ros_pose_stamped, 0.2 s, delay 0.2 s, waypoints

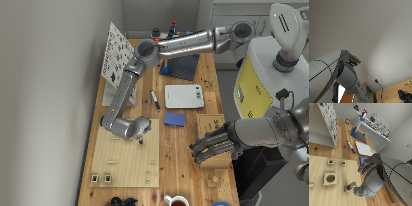R 540 -97 123, -1 -1 -100, -71 -70 1, 47, tips 13 19 134, 26 82 135, 7 82 135, -11 44 71. L 385 291 658, 49 3 -87, -87 -1 -49, 104, tips 9 10 133, 25 -112 135, 6 -113 135, -11 -113 131. Base. Camera 571 541 1229, -9 -58 -81, -99 16 0
right_pose: {position: {x: 0.5401, y: -0.0965, z: 0.1229}, orientation: {x: 0.922, y: -0.387, z: -0.003, w: 0.006}}
right_gripper: {position: 0.0471}
right_thumb: {thumb_x: 0.0134, thumb_y: 0.0192, thumb_z: 0.1343}
right_index: {index_x: 0.0257, index_y: 0.0824, index_z: 0.1353}
right_middle: {middle_x: 0.0068, middle_y: 0.0824, middle_z: 0.1351}
right_ring: {ring_x: -0.0110, ring_y: 0.0439, ring_z: 0.0711}
left_pose: {position: {x: 0.3846, y: 0.2908, z: 0.6582}, orientation: {x: -0.692, y: 0.676, z: -0.168, w: 0.189}}
left_gripper: {position: 0.1037}
left_thumb: {thumb_x: 0.0088, thumb_y: 0.0100, thumb_z: 0.1331}
left_index: {index_x: 0.0249, index_y: -0.1124, index_z: 0.1349}
left_middle: {middle_x: 0.0065, middle_y: -0.1126, middle_z: 0.1353}
left_ring: {ring_x: -0.0113, ring_y: -0.1132, ring_z: 0.1313}
base: {forward: 0.0000, left: 0.0000, turn_left: 0.000}

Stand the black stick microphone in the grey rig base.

right_pose: {position: {x: 0.5440, y: -0.0884, z: 0.1191}, orientation: {x: 0.925, y: -0.380, z: 0.000, w: 0.002}}
right_gripper: {position: 0.0476}
right_thumb: {thumb_x: 0.0132, thumb_y: 0.0183, thumb_z: 0.1341}
right_index: {index_x: 0.0256, index_y: 0.0822, index_z: 0.1353}
right_middle: {middle_x: 0.0064, middle_y: 0.0816, middle_z: 0.1351}
right_ring: {ring_x: -0.0111, ring_y: 0.0440, ring_z: 0.0707}
left_pose: {position: {x: 0.3842, y: 0.2904, z: 0.6583}, orientation: {x: -0.691, y: 0.678, z: -0.165, w: 0.187}}
